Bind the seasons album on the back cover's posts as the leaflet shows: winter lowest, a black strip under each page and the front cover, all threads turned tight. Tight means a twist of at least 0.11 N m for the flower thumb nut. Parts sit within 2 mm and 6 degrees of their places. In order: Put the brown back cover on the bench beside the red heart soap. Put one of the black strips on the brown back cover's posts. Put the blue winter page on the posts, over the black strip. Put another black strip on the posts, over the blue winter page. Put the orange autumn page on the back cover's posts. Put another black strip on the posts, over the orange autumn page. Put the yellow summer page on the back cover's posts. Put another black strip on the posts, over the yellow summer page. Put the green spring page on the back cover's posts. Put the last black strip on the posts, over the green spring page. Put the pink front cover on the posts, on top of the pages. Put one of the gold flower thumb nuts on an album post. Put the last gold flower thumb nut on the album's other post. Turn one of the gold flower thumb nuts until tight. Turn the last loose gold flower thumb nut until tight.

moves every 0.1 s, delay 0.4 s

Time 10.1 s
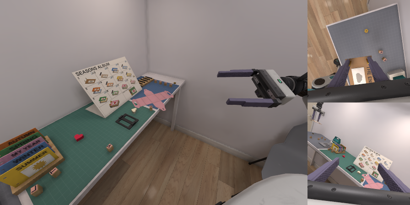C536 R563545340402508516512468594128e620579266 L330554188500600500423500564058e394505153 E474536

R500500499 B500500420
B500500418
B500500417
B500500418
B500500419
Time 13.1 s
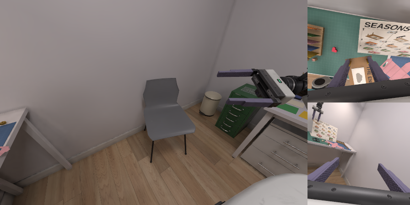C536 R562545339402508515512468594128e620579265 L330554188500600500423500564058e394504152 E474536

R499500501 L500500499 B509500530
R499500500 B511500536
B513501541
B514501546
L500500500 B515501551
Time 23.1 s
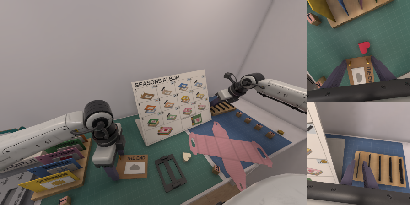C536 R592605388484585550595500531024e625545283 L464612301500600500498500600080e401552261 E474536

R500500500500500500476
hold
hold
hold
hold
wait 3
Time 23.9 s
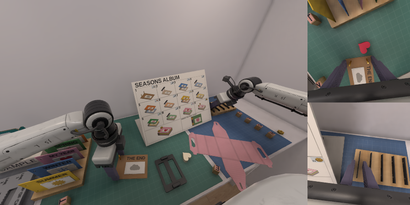C536 R592608388484585550595500531024e625545283 L464612301500600500498500600080e401552261 E474536

R500492500 L500498500500500500526
R500482500 L500496500
R501470499 L500493500
R503459498500498499500 L500490500
R509450492498492497500 L500486500
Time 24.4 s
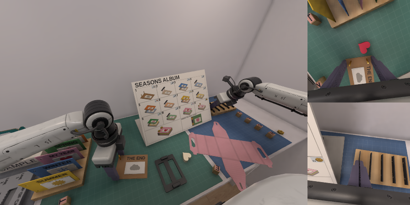C536 R592608388484585550595500531002e625545283 L464612301500600500498500600080e401552261 E474536

R515444487497486496500 L500483500
R519442484497482496500 L501479502500502498500
R520442483496481495500 L503476503500503496500
R520441482496481494500 L503475505500504494500
R519440482497481494500 L503475506500505492500
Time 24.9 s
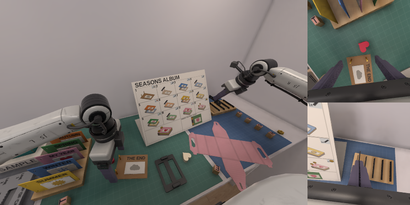C536 R595587386482586547592498538002e625545283 L464607301500600500498500600106e401549261 E474536

R514440481499479495500 L503475507499506491500
R504442479503477495500 L504475507500507491500
R483452478510475497500 L504475507500507492500
R461463478517473500500 L504475507500506492500
R446480480522475502500 L505475507500506491500
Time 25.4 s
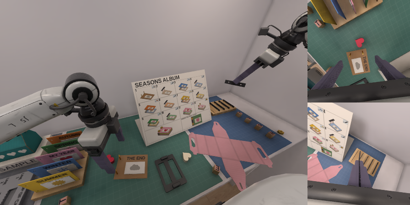C536 R605555376475590535572494569002e622536288 L465593303511599500505500600106e399545261 E474536

R437492482524478505500 L504475507500506491500
R433497483524479507500 L504474507500506491500
R432497483523479508500e504537486 L504474507500506491500
R432497482523478508500e503533484 L504475507500506492500
R432497481524478507500 L504475507500506492500e503487502
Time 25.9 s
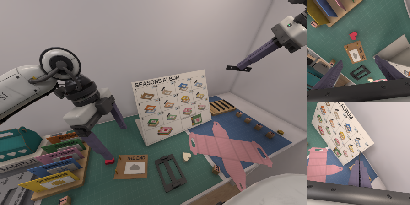C536 R588535365460580545535468588002e623535287 L468579307527596497517498598106e399542261 E474536

R432497480524479507500 L504474507500506491500e502484501
R432497478524479507500 L503474507501506491500e503489501
R433498478523479507500 L504475506500506491500e506492503
R434499476522478506500 L504474506500506491500
R438503472518478502500 L504474506500506491500
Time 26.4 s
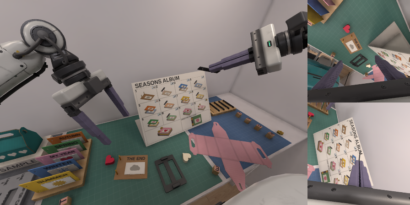C536 R551534355433550554508432573002e625556279 L470566311541591492528495596106e401538262 E474536

R441509468514478497500 L504475507500506491500e509485504
R446515466509478492500 L504476506500506492500
R451520463504478488500 L505479505501506493500
R456524461501479484500 L509489503501505494500
R460526461499480481500 L512498500500503495500
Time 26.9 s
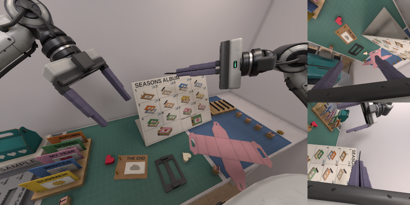C536 R517534342411527537490410542002e624561279 L472551314555582486538489592106e404532264 E474536

R465525465499482482500e472421522 L511505499
R470522470499485485500e466440521 L508507498500500499500
R479515479499489489500e471462517 L506506499
R487509487499494493500 L503504499
R494504494499497497500 L502502500
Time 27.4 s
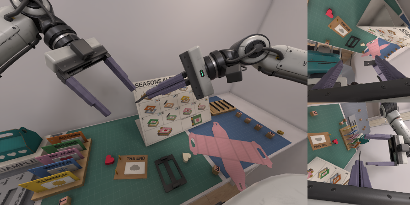C536 R492545322414551504451416525002e620528290 L476545316563576482545484588106e409528266 E474536

hold
hold
hold
L504505498
L509510496
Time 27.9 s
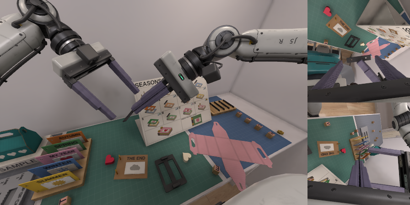C536 R484551313423563491436425518002e608508297 L479547315563575482545484588106e409530266 E474536

L511512496
L510511496500500500478
L506507498
L502503499
hold
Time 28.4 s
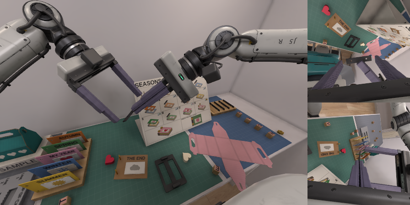C536 R484551313423563491437425518002e608508297 L482550314563576482545484588106e409533266 E474536

hold
hold
hold
hold
R500500500500500500522
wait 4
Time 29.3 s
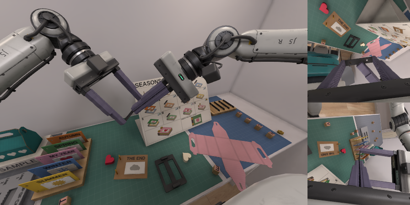C536 R484551313423563491437425518002e608508298 L483552313563575482545484588089e408534266 E474536

hold
R501500500500500500476 L498502500
R502498500 L494507499500499501500
R505496501 L490515497500496504500
R507494501 L490523494500493510500
R511492501 L490532491500489516500
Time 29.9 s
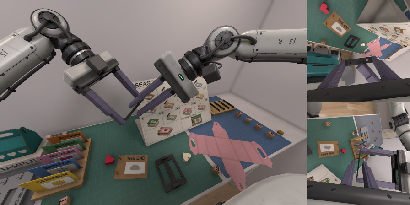C536 R484551313423563491437425518024e608508298 L483552313563575482545484588089e408534266 E474536

R514488502 L488539488500486521500
R516485502 L486543487500484523500
R516482502 L485545486500483524500
R515481501 L484544486500483524500
R513481501 L485542486499483523500
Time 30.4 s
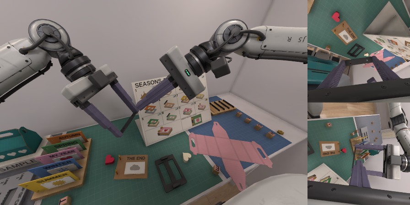C536 R489547314423563491437425518000e611512295 L477567310547588491532492594089e401535262 E474536

R510484501 L487542487499486519500
R508487501 L491544491500490514500
R506491501 L495538494500494508500
R504494501 L498526497
L499514500
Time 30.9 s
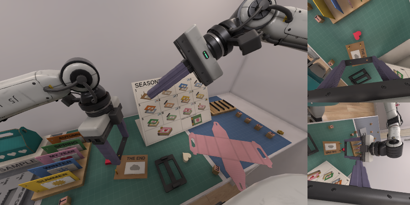C536 R496538315423563491437425518000e615514292 L470589303510599499505500600089e401532261 E474536

R500499500 L500505500500500500500
L500501500
hold
hold
L495501500
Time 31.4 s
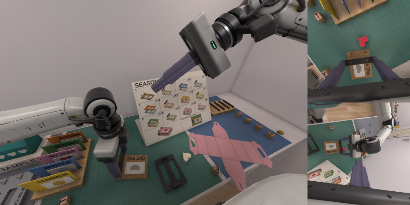C536 R498534315423563491437425518000e616514291 L468603301500600500498500600089e403537263 E474536

L491503501
L490504501
L492505500
L495505500
L498505500
L500504500
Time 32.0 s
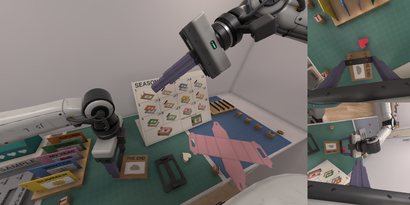C536 R498534315423563491437425518000e615514291 L466604301500600500498500600089e401537262 E474536

L501503500
hold
hold
hold
L500504500
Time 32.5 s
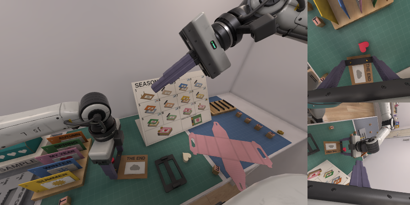C536 R498534315423563491437425518000e615514291 L464607301500600500498500600089e400538261 E474536

L500508500
L500511500
L500512500
L500511500
L500509500500500500517
L500505500
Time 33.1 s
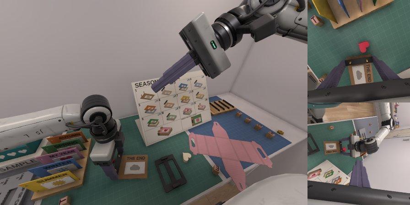C536 R498534315423563491437425518000e615514291 L464609301500600500498500600089e400539261 E474536

hold
hold
hold
hold
hold
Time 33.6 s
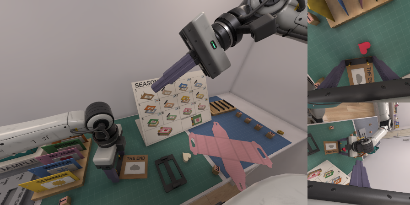C536 R498534315423563491437425518000e615514291 L464614301500600500498500600089e400542261 E474536

hold
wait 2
R500503499498501503524 L500492500
R500507498496502506500 L500482500
R500512497492504511500 L498467499501500500500
R500518495489505516500 L493455497503501500500
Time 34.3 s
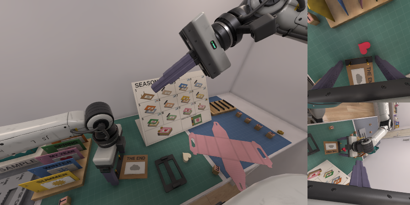C536 R498534315423563491437425518000e615514291 L464614301500600500498500600106e400542261 E474536

R500522493485506521500 L485450492507502500500
R500524492483507524500 L478450487511503501500
R499526493481508524500 L473450485512503501500
R497526495479508523500 L473451485512503501500
R488522498475505516500 L475455486511502501500
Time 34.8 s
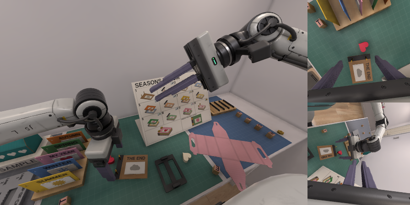C536 R498539313413548489451418530024e621530289 L462600300500600502498498600106e398535260 E474536

R478518502471502509500e496502509 L477459487510502502500
R474515505473500503500e495484526 L480466490509502501500
R478509505479498498500e492484529 L486475492506502501500
R481504506484497495500e489490528 L490481494504501501500
R482502507486497495500e486498526 L491483495504501500500
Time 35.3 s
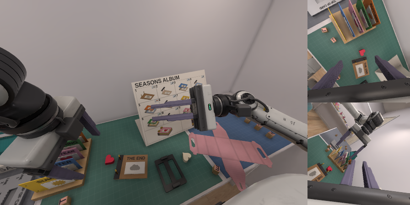C536 R494553311400502491492429570024e623566277 L448571292499596527504473596106e382522239 E474536

R482502505486496495500e484506523 L490482495505501500500
R481502504486496494500e480511522 L489481495505501501500
R474502506481495493500e469520527 L486474493506502501500
R465503508474493491500e457523534 L482466490508502501500
R456504506473492487500e448514540 L478461488510502501500
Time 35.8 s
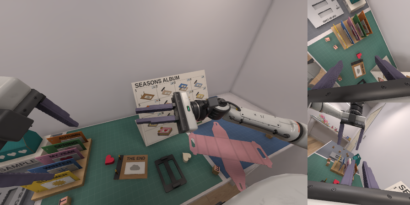C536 R484557313401502487488456589024e618563289 L441560288499593537507463593106e378519231 E474536

R449506499477493482500e443498543 L476455486512503500500
R446509490485495477500e442482543 L475451485512503501500
R448512482497498474500 L475452485512502501500
R452514477507499473500 L478459487511502501500
R456514474513499474500 L484471491507502501500
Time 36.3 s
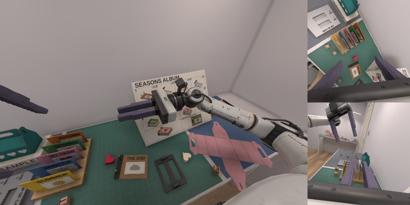C536 R464559316405511471471502596024e591572311 L431541283500586552511449585106e373517213 E474536

R459514474516500474500 L491483495504501500500
R462513475517500474500 L497493499
R464515475516499476500
R470524479513499480500
R479529485509500485500 L500500500
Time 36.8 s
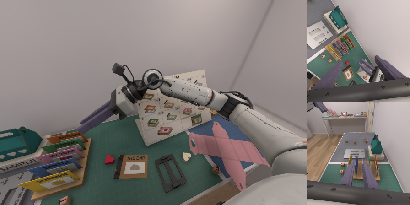C536 R437566305422555469471512595024e557549327 L420519276501575567515434574106e371518201 E474536

R489525492504500493500
R496517497
R500509499
R500502500500500500500
hold
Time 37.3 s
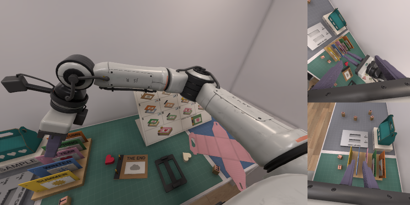C536 R422577295449584484472501596024e528535323 L420518276501574567515433573106e371518201 E474536

hold
R502506502500499501500
R503514505500498501500
R503521504
R501524501
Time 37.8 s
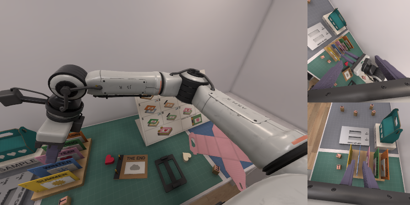C536 R421581294450585485472500596024e526536322 L420518276501574567515433573106e371518201 E474536

R500520500
R500513500
R500507500
hold
hold
